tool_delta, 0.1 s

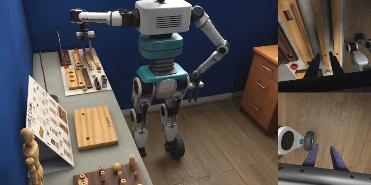R 477 1242 1840, 0 100 0, 95 0 31, 42. L -368 862 1878, 10 94 -33, 95 0 31, 33. Base. Camera 1728, 1 54 84, 100 -3 0

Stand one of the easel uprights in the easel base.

R500500500500500500500 L501500504 B500500500
